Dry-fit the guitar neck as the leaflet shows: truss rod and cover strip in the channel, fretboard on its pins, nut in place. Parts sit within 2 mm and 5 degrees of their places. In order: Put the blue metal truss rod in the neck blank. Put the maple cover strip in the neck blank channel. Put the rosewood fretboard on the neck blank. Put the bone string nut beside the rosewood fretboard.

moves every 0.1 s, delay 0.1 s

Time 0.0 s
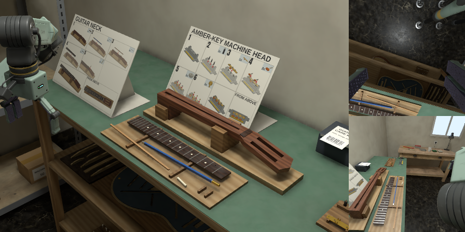C532 R415649478500600500411500545120e401626558

hold
B500499499
B501495497
B502490495
B503485492
B504481489
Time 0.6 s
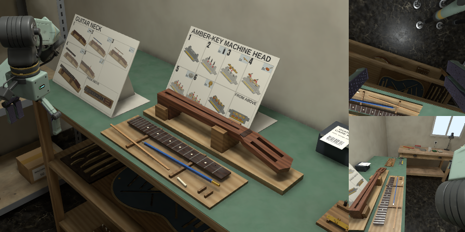C532 R416649477500600500411500546120e404626557

B505477486
B506472483
B506468481
B506466480
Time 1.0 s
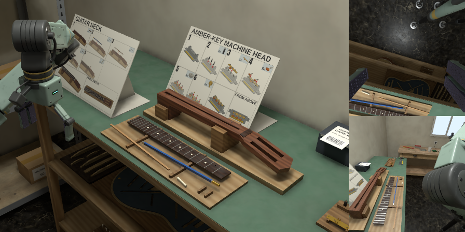C532 R425649471500600500413500549120e418626551

B507463479
B508461477
B508459476
B508457474
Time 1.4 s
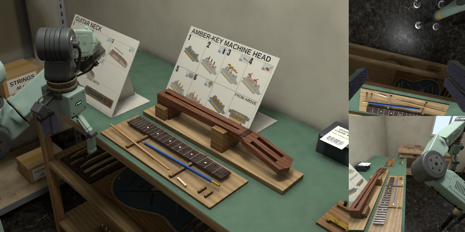C532 R443649458500600500417500555120e439626540

B508457475
B508456474
B509456474
B508458475
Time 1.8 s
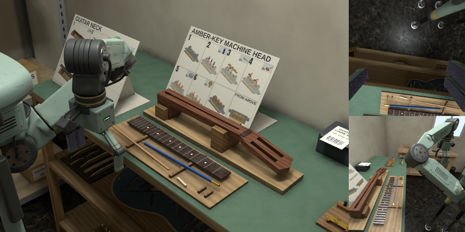C532 R461649442500600500421500562120e463626524

B508459476
B507461478
B507463478
B507466480
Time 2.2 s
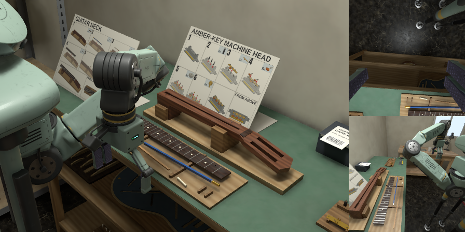C532 R475649428500600500425500566120e485626508

B506470482
B505473484
B504478487
B504482490
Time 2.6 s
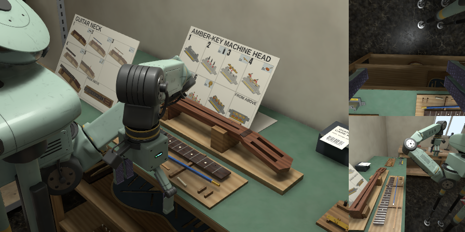C532 R487649415500600500429500571120e500626495

B503487492
B502492495
hold
hold
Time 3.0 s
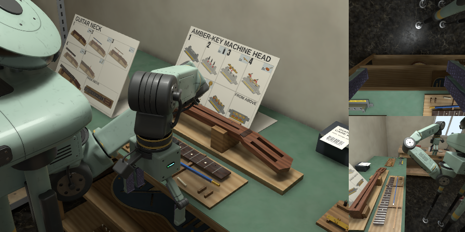C532 R493649408500600500431500573120e507626488

hold
R501503509500496500460
R503508519500492500460
R504513533500487500460
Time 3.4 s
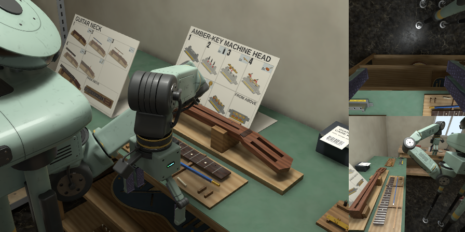C532 R493649409500600500430500571119e507626490

R505517543500483500460
R505519548500480501460
R505520550500479501460
R505521550500479501460e459512556
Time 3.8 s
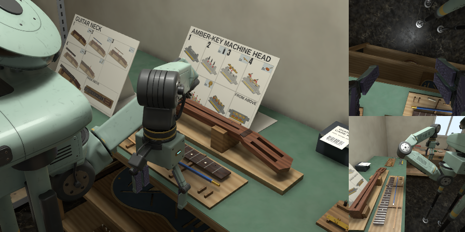C532 R494655423500600500417501556092e501632508

R505521550500479500460e450509555
R504520551500479500460e443506548
R504520550500480500461e442510543
R504520550500480501500e438507536
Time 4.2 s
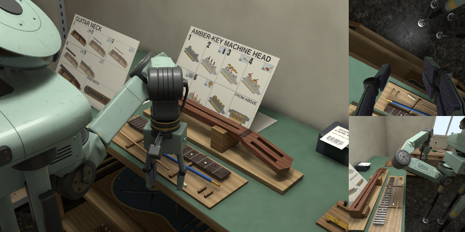C532 R497665448500600498403500524051e481638531

R504520549499479500500e438510530
R503521549499479500500e434506523
R502521549500479500500e438507517
R502521550500479500500e439503509
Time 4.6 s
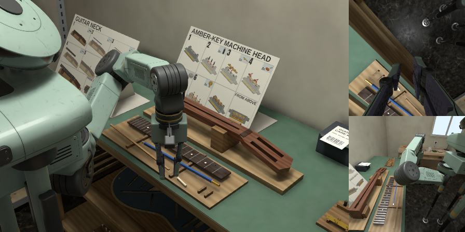C532 R498673466500600496400500497021e453642545

R502521549500480499500e445506505
R502521549500479499500
R502521548500480499500
R502522548500479500500e461507498
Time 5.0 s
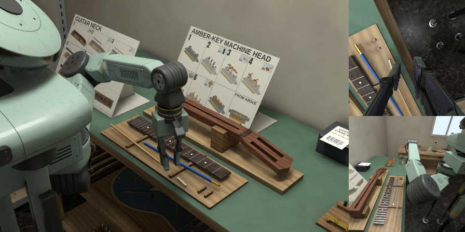C532 R499684491502600495407500462021e429646548

R501521546500480500500e463495493
R500518541501482499500
R500515536501485499500
R501511525501490500500
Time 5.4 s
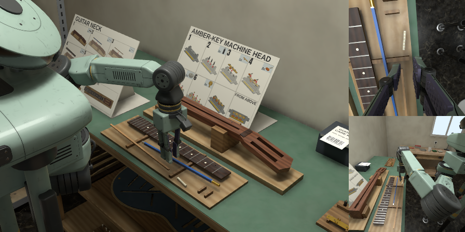C532 R499692508503600495420499439021e414648546

R501507516501493500500
R501503507
hold
hold
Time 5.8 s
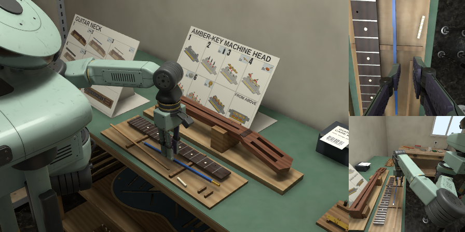C532 R499696518504600496430500429021e411650546

hold
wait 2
R501500499
hold
hold
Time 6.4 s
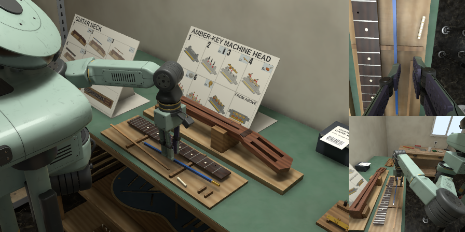C532 R499696518504600497430500429021e411650546

hold
R507511507
R514522512500501500500
R512524510
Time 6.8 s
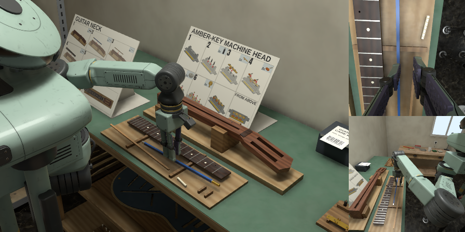C532 R501699520504600496430500429021e412651546

R506518505
R502510502
R500506501
hold
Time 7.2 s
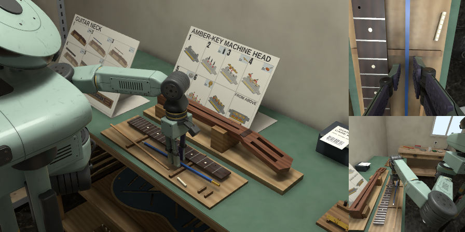C532 R504706522504600496429500429021e415655548

hold
hold
R500500500500500500478
hold
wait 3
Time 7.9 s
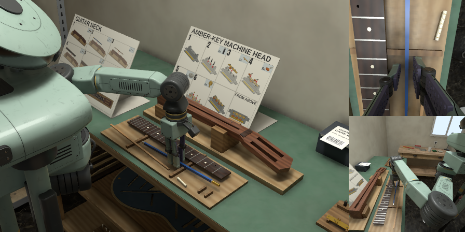C532 R504707522504600496429500429021e414655548

hold
hold
hold
hold
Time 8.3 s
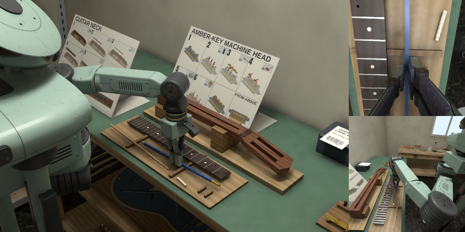C532 R504707522504600496429500429006e414655548

hold
R500494500
R501484500
R502470502500495500500
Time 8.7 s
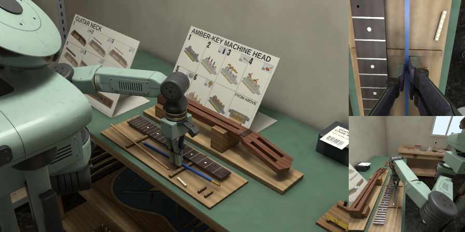C532 R504706522504600496429500429005e414655548

R503458506500488500500
R504453510500481500500
R506458513500475501500
R507465516500470501500
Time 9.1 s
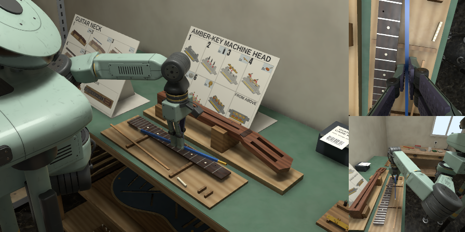C532 R505690525505600497442500419005e415645546

R508472517500467501500
R508476518501466500500
R508481519501465500500e508490497
R508484519500464501500e510494499
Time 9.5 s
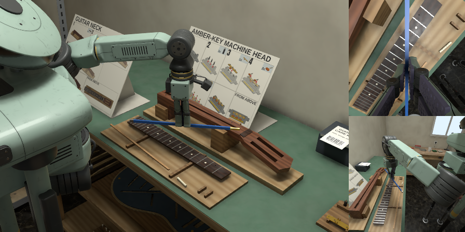C532 R508676532504600499487500401005e417633541

R508487520500463501500e511495499
R508489520501463501500e511497500
R508491519500463500500
R508493520500462500500e511497500
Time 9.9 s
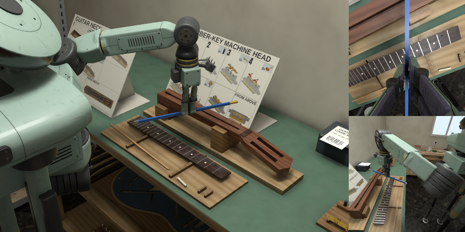C532 R511670540503600501540500408005e422632541

R508496520500462501500e512501502
R508499519500463501500e511497500
R507501519500463500500e510494498
R507502519500462500500e510504502
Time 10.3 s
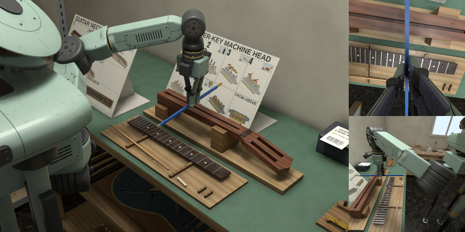C532 R514669548501600501579500439005e427630541

R507505519500462500500e510506503
R508508520500462500500
R507510519500463500500
R507513519500463500500
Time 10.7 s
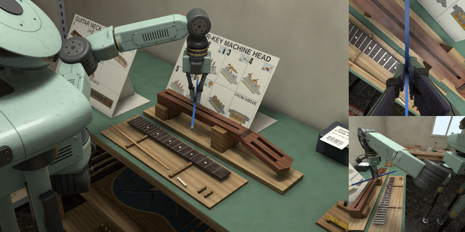C532 R518671557500600501600500498005e432631542

R506516518500464499500e507513507
R506517517500467499500e506518509
R505516514500472500500e505509504
R504513511500479500500
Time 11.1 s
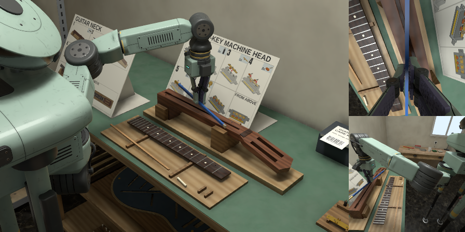C532 R521678565500600500587500550005e435635544

R503510507500485500500
R501506504500492500500
R500502502501497500500
hold
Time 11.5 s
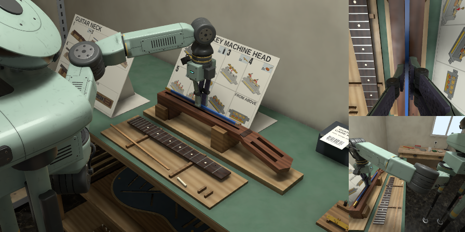C532 R522682569500600499572501569005e436636544

hold
hold
R500503499
R500507499
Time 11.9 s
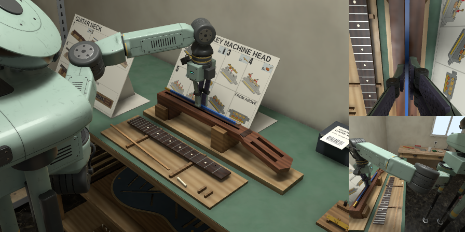C532 R522682569500600500572500569005e436635544

R500507499
R500504500
R500502500
R500502500
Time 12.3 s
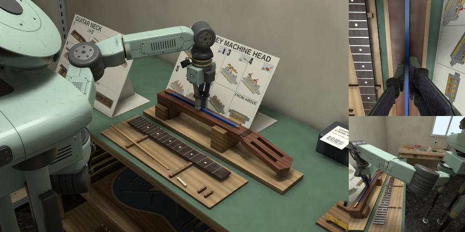C532 R522685569500600500572500569005e436637545

R500503500
R500503500
hold
R500501500500500500500
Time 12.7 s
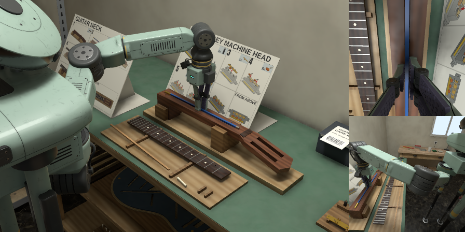C532 R522686569500600500572500570005e436637545

hold
hold
R500501500500500500516
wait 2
R500501500
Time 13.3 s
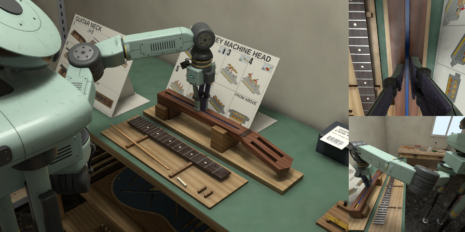C532 R522686569500600500572500570011e436637545

hold
hold
R500501500
R500500500
R499495499
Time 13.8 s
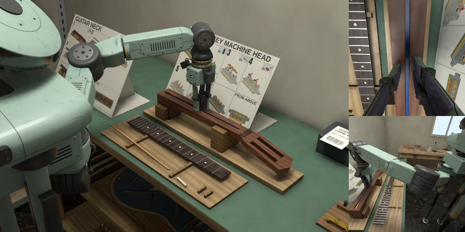C532 R522685569500600500572500570021e436637545

R496486497
R486481490
R470482479500501501500
R458491471e458500497
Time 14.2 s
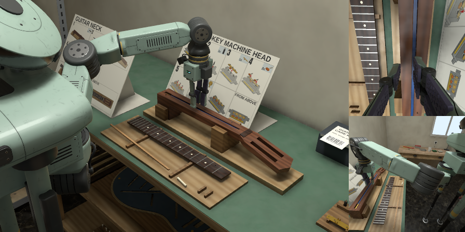C532 R518680565500600500572500570022e433634543

R453502467501501501500e452510498
R451513467501501502500e449512495
R451520467
R452523468500501502500
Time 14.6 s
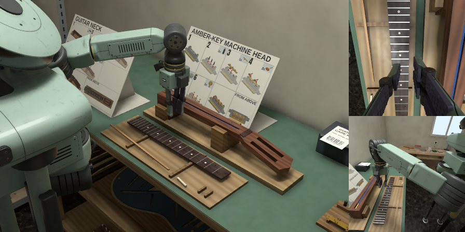C532 R498682552499600503573499568022e413636541

R453526469500501502500
R458525472500501502500
R464522475e465513486
R472517481e474513489
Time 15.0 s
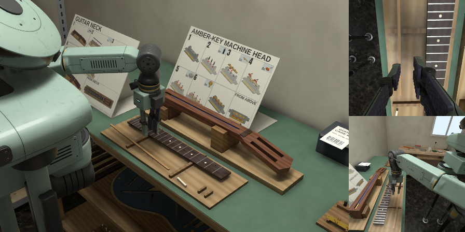C532 R481691540497600504574499567022e393639535

R482511489
R490507494
R496503497
hold
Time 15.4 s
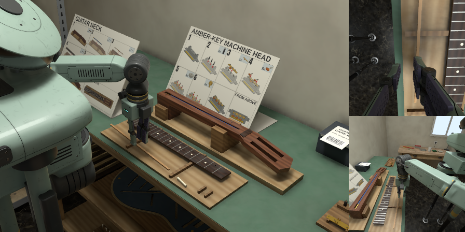C532 R472696534497600504574500567022e384643531

hold
R507513508
R513525514
R512526512
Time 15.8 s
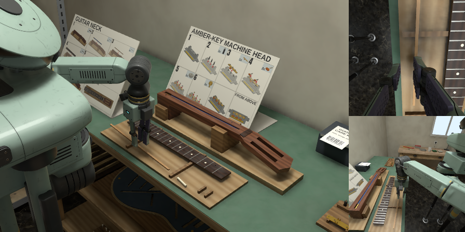C532 R474700536496600504574500567022e385644532

R507520506501500500500
R502511502
R500506501
hold
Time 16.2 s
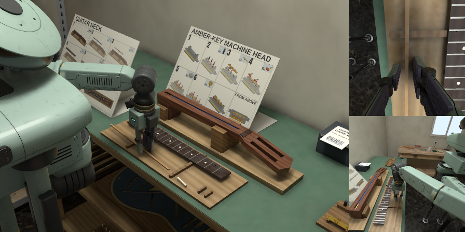C532 R476707539496600504574500567022e389647535

hold
hold
R500500500500500500478
hold
hold
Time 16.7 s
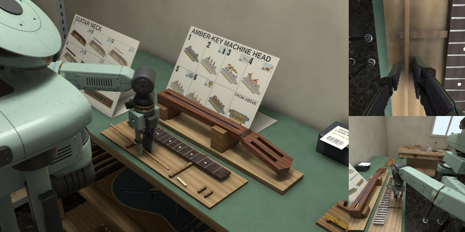C532 R476708539496600504574500567021e388647535

hold
hold
hold
hold
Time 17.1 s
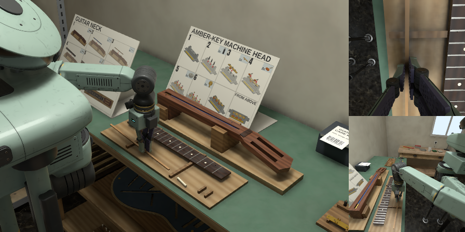C532 R476708539496600504574500567005e388647535

hold
R502495500
R504486501
R513475506
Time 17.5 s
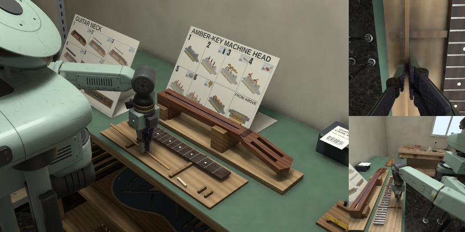C532 R476707539496600504574500567005e389647535

R525465513
R537460518499499499500e537484513
R543462520498499499500e543486514
R547466522499499499500e547487512
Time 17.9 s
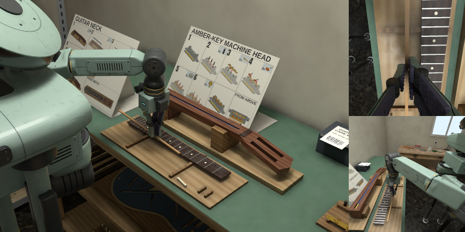C532 R484695543496600504574500568005e399640538

R549469523499499498500
R551474523499499498500
R553481525500499498500
R550493524
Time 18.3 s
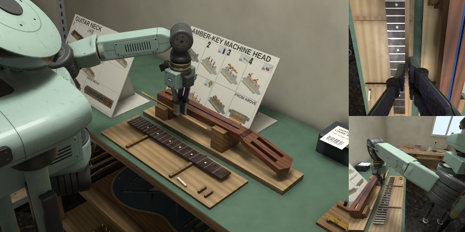C532 R507679554498600500572501569005e420635543

R542506520501499499500
R530514514
R519515510
R509511505500500499500
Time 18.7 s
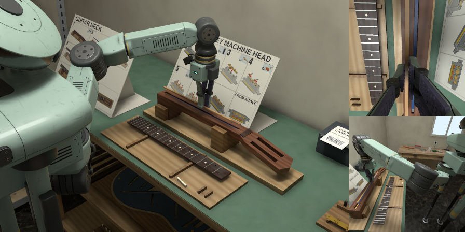C532 R525680562499600500572501570005e439636544

R503505502
hold
hold
hold
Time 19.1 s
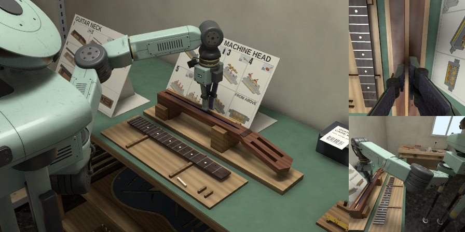C532 R528682563500600500572500570005e441638545

hold
hold
R499501500
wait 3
R504502497501500500500
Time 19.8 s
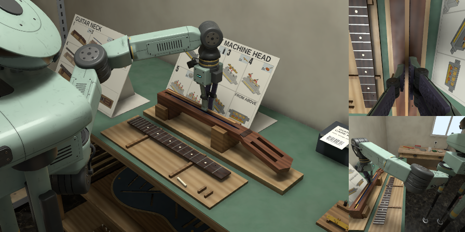C532 R527683563500600500572500570005e440638545

R507504493502500501500
R506505493
R503505496
R502504499
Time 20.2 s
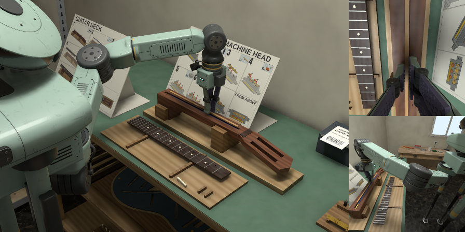C532 R529684561498600502572500570005e442638545

R501504499
R501503499
R501502499
hold
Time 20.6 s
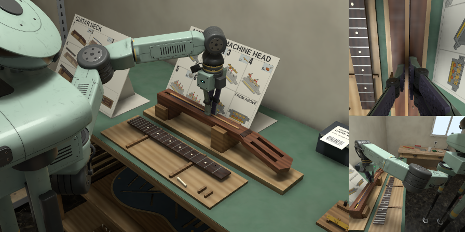C532 R530686561499600502572500570005e442638545

R501502500
R500502500
R500502500499500500500
hold
hold
